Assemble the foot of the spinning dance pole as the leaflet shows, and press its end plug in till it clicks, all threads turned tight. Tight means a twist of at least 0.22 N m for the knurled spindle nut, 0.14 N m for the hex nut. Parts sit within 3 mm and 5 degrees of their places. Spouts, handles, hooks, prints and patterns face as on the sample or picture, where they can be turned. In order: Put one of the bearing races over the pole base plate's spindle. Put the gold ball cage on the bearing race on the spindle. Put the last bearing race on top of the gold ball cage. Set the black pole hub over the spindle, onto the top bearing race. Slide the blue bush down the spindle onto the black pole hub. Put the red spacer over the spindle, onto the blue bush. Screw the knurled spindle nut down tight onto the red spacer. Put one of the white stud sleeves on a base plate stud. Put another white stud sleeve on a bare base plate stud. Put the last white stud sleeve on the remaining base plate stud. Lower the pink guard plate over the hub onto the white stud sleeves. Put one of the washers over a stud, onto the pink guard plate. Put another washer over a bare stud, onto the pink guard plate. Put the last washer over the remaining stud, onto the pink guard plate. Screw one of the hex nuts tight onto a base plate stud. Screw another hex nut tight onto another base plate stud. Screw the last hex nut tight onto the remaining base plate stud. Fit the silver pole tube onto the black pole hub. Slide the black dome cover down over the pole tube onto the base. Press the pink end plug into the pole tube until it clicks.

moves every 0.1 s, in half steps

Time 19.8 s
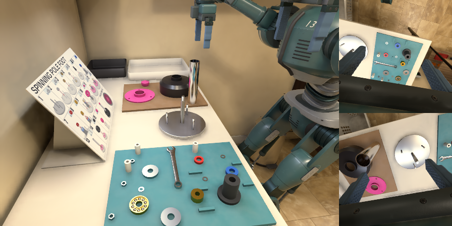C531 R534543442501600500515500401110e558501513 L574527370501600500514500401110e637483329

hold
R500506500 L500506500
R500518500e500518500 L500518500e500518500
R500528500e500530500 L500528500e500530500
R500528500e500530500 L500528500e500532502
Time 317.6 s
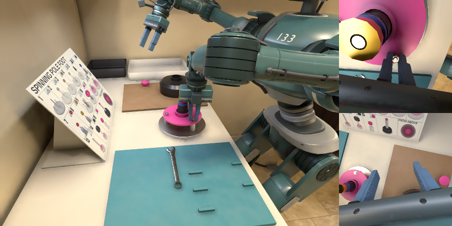C531 R479553466459586472443500582066e553523534 L526604409500600500599500489012e530526338

L498500500498608500500
L498498500498608500500
L496498499500608500500
L496498499500608500500
L496498499498610500500
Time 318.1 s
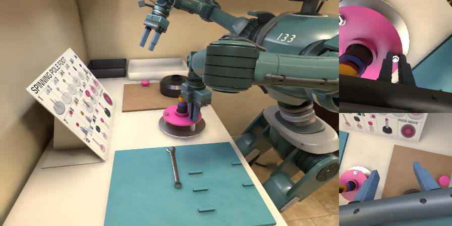C531 R479553466459586472443500582066e553523534 L526604409500600500547500412012e530529338

L496498499498606500500e500498502
L496498499500586500500
L496498499500566500500
L496498501500556500500
L496498501500554500500
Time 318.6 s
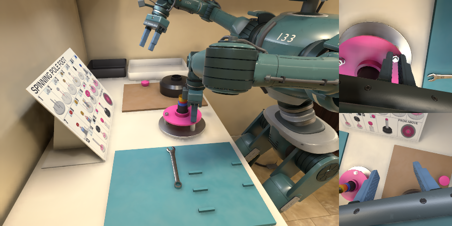C531 R479553466459586472443500582066e553523534 L526604409501600500481500402012e530529337

L496498501500554502500
L496498501500554502500
L496498501500554500500
L496498501500554500500
L496498501500554502500
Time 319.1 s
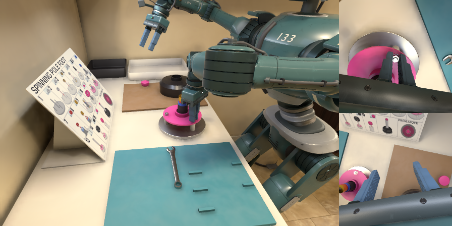C531 R479553466459587472443500582066e553523534 L526604409501600500438500422012e530530337

L496498501500552502500
L496498501500534502500
hold
hold
L500500500500500500500
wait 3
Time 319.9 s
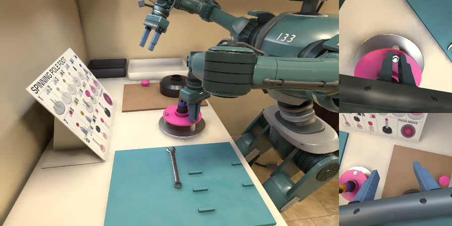C531 R479553466459587472443500582066e553523534 L526604409501600499424500435012e530531337

R512502500500494500492 L500500500500500500510
R527504498500486498500 L500496500500500500509
R545508497500476498500 L498478500
R561510498500466500500 L497460495500496500500
R583512497500458500500 L493448483500480500500
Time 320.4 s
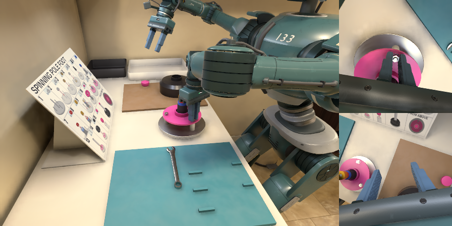C531 R487555466464587466431500572058e558527537 L525603409501600499425500434012e530530337

R600512496500450500500 L495448467496462497500
R604516494500446500500 L493468452495444495500
R604520496500444498500 L489478442495432491500
R606518497500444498500 L487476431496420489500
R604516498500448500500 L486472425496410487500e530482436
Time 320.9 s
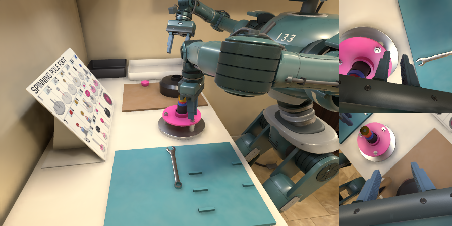C531 R514558465483587453405500533058e571537542 L523593396507600498468500405021e534525325

R589514498500454500500 L484470424498404488500e537480431
R571510499500462498500 L484470424500404486500e542486430
R551506500500472498500 L484470424502404486500e548492425
R533504499500482498500 L482470424504404486500e554494426
R516504501 L481468426508404489500e563496425
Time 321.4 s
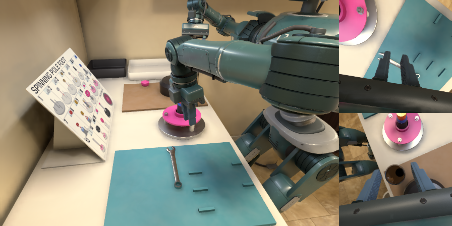C531 R530561465498587450400500503058e579542544 L519585376517598510551500414021e546521306

L479468426509402491500e570496426
R500500500 L479468426509402491500e573498433
R500498500500500500500 L477470428511404494500e575502439
L473468427513404496500e578504444
R500500500 L473468425514404500500e581504450
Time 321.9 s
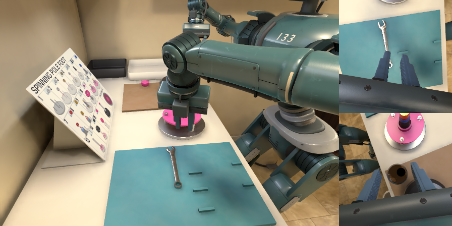C531 R531561465499587450400500502058e579542544 L513576357505595531599500485021e565521289

L474468423514404502500
L472468421512404504500
L470468420511404506500
L470470420511406508500
L473472427509414507500
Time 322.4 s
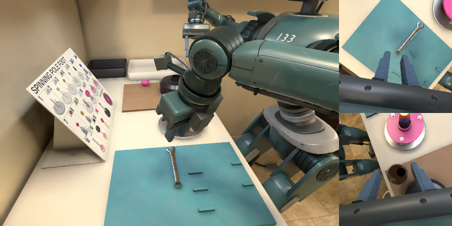C531 R531561465499587450400500502058e579543544 L506568336472590532576500565021e585524280

L478474434507424507500e542502489
L482478445505438507500e527500494
L485484455503452507500e521500495
L491490468501466504500
L493492479501478504500
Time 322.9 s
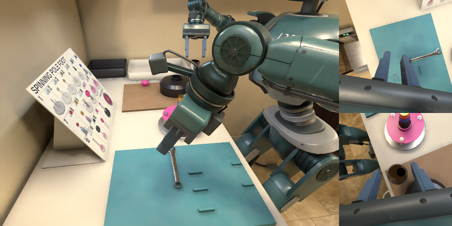C531 R531561465499587450400500502058e579543544 L502563323454587517534500594021e592525278

L498496489500488502500
hold
L500500502
hold
R500504500
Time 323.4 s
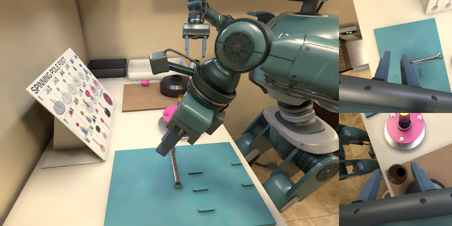C531 R531561465499587450400500502058e579543544 L501563322452587514529500596021e592525278

R500518500
R502536500
R502548500e516518499
R500550500e516520501
R498542500
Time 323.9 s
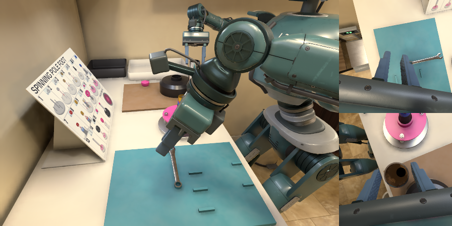C531 R531570465499587450400500502058e582546544 L501563322452587514529500596021e592525278

R500532500
R500518500
hold
hold
R500500500500500500460
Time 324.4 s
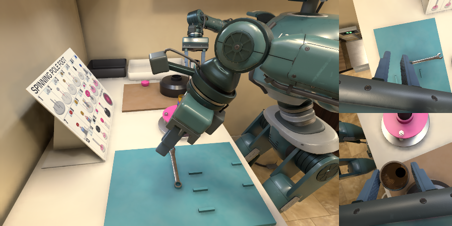C531 R531574465499587450400500502058e583546544 L501563322452587514529500596021e592525278

R500500500500500500460
R500500500500500500460
R500500500500500500460
R500500500500500500490
R500500500500500500490
R500500500500500500490
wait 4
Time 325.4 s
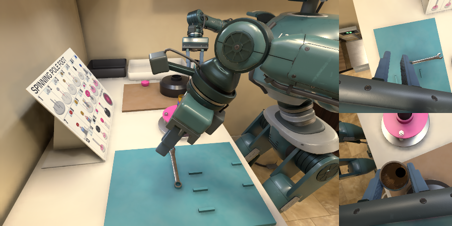C531 R531574465499587450400500502045e583546544 L501563322452587514529500596021e592525278

R500474500
R500446498
R496414487500504500500
R490396472500510502500
R480400446500518502500
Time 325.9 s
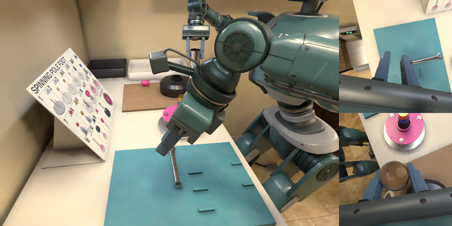C531 R530559463498587451400500505045e576541543 L501563322452587514529500596021e592525278

R474418423498524502500
R468438406498530500500e416408466
R465448399498534500500
R466452397500534502500
R466454395500534502500
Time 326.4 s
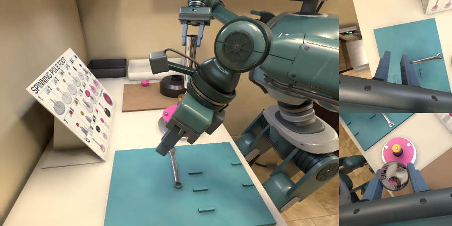C531 R523543439485587453405500531045e554517533 L501563322452587514529500596021e592525278

R465456399498534502500
R470466408498532502500
R479494438500522502500e470448445
R489522470500512500500e486478473
R493524493
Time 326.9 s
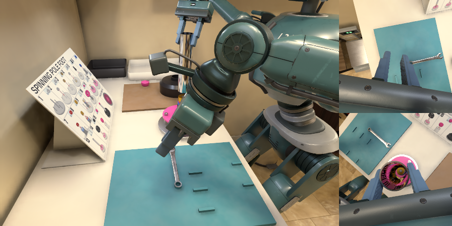C531 R517540420475587458414500551045e542501517 L501563321452587514529500596021e592525278

hold
hold
hold
R500498502
R498502500
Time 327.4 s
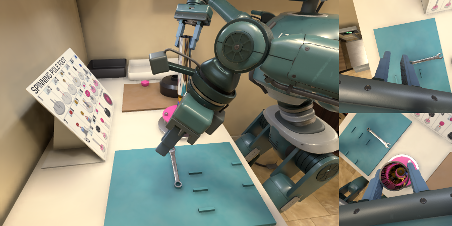C531 R516541420475587458414500552045e542501517 L501563322452587514529500596021e592525278

R498506498
R498508498
R500508500
R500510500
R500510500
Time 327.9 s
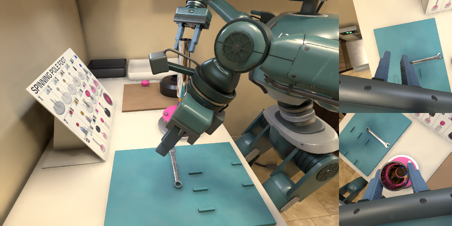C531 R516544419474587458414500552045e541502517 L501563322452587514529500596021e592525278

R502510500
R502508500
R500508500
R500508500
R500510500
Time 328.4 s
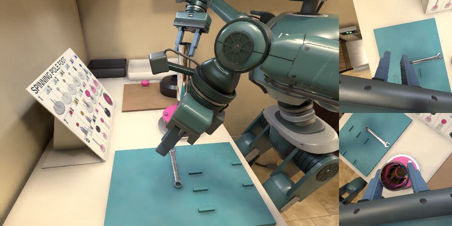C531 R516547419475587458414500552045e541503517 L501563322452587514529500596021e592525278

R502510502
R502510502
R502508500
R500508500
R502508500498500502500
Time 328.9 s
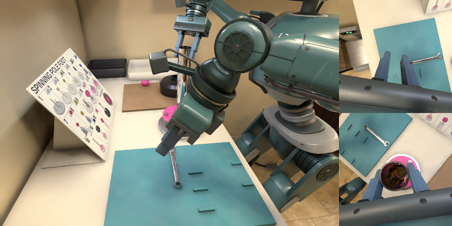C531 R516550419475587458414500552045e540504517 L501563322452587514529500596021e592525278

R503506505
R505502509498500502500
R505500509498500502500
R505500509495500503500
R505502507
